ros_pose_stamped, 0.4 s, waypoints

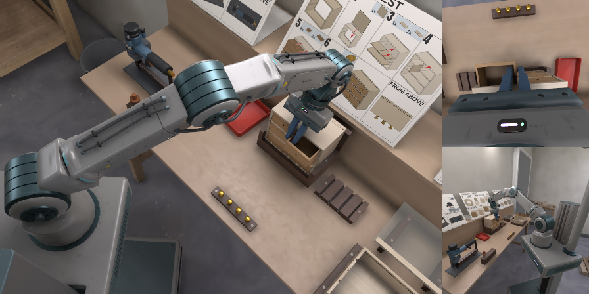R 307 -546 179, -24 23 -94, 69 72 0, 12. Base. Camera -240 -341 1030, 51 -2 -86, 4 -100 4
pose: {position: {x: 0.3073, y: -0.5459, z: 0.1789}, orientation: {x: -0.367, y: -0.914, z: -0.064, w: 0.159}}
gripper: {position: 0.0118}
base: {forward: 0.0000, left: 0.0000, turn_left: 0.000}

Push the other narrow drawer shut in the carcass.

pose: {position: {x: 0.3073, y: -0.5459, z: 0.2054}, orientation: {x: -0.367, y: -0.913, z: -0.063, w: 0.164}}
base: {forward: 0.0001, left: -0.0001, turn_left: 0.000}
